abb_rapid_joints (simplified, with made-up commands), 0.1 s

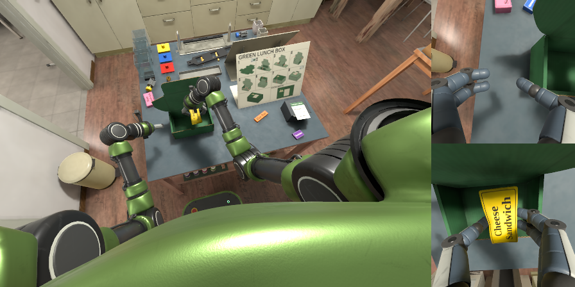R joints -14 17 98 36 -93 109, 587 -35 128, 21 0 -98, 0 -100 0, 42, tips 0 -31 146, 12 29 146, -12 29 146. L joints 8 -1 115 44 -89 79, 556 201 121, 53 0 -85, -1 -100 -1, 40, tips 0 29 130, 12 -28 131, -12 -28 131. Torso joints 578. Base. Camera 91 -15 821, 39 -10 -91, -26 -97 0
T_ROB_R: MoveAbsJ [-14.0,17.3,98.3,36.1,-92.6,108.6], v10, fine, tool0;
T_ROB_R: g_MoveTo 42.4;
T_ROB_R: Set_thumb [0.0,-30.5,145.6];
T_ROB_R: Set_index [11.5,29.0,146.3];
T_ROB_R: Set_middle [-11.5,29.0,146.3];
T_ROB_L: MoveAbsJ [7.9,-0.8,115.3,43.5,-89.4,79.4], v10, fine, tool0;
T_ROB_L: g_MoveTo 40.1;
T_ROB_L: Set_thumb [0.0,29.1,129.9];
T_ROB_L: Set_index [11.5,-28.1,130.8];
T_ROB_L: Set_middle [-11.5,-28.1,130.8];
Set_torso [578.4];
Set_base [0.0,0.0,0.0];

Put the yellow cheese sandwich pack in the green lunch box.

T_ROB_R: MoveAbsJ [-13.7,17.0,94.8,36.1,-89.6,106.1], v150, fine, tool0;
T_ROB_R: g_MoveTo 40.0;
T_ROB_R: Set_thumb [0.0,-29.4,144.7];
T_ROB_R: Set_index [11.5,28.2,146.0];
T_ROB_R: Set_middle [-11.5,28.7,146.8];
T_ROB_L: g_MoveTo 39.8;
T_ROB_L: Set_thumb [0.0,29.6,129.1];
T_ROB_L: Set_index [11.5,-28.1,130.9];
T_ROB_L: Set_middle [-11.5,-27.9,130.8];
